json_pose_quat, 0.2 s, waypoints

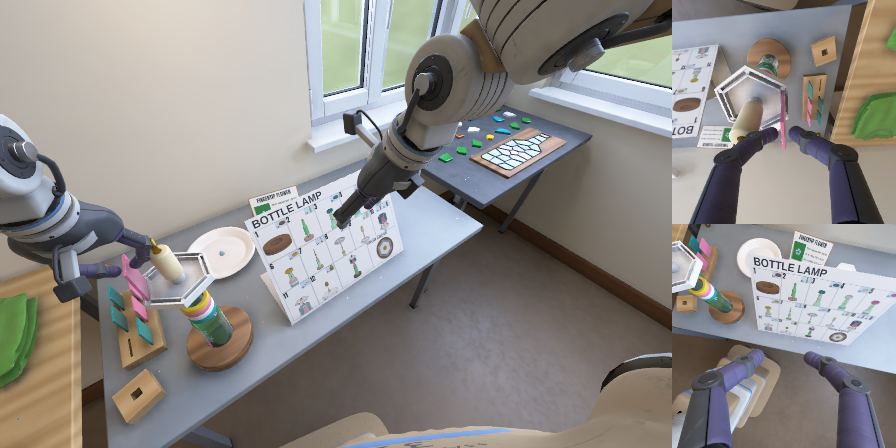R 380 -167 390, 38 18 -91, 42 -91 0, 46, tips 0 -31 146, 0 31 147. L 427 193 351, 31 7 -95, -23 97 0, 11, tips 0 14 145, 0 -14 146. Base. Head -20 45. Camera 97 -28 677, 66 -24 -71, -34 -94 0
{"right": {"position": [0.380, -0.167, 0.390], "rotation": [0.046, -0.954, -0.210, -0.209], "gripper": 0.046, "thumb": [0.000, -0.031, 0.146], "index": [0.000, 0.031, 0.147]}, "left": {"position": [0.427, 0.193, 0.351], "rotation": [0.162, -0.112, 0.980, 0.017], "gripper": 0.011, "thumb": [0.000, 0.014, 0.145], "index": [0.000, -0.014, 0.146]}, "base": [0.000, 0.000, 0.000], "head": [-0.348, 0.784]}

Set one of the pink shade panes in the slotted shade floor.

{"right": {"position": [0.379, -0.167, 0.390], "index": [0.000, 0.032, 0.146]}, "left": {"position": [0.427, 0.195, 0.371], "gripper": 0.016, "thumb": [0.000, 0.018, 0.145], "index": [0.000, -0.018, 0.146]}, "head": [-0.345, 0.784]}
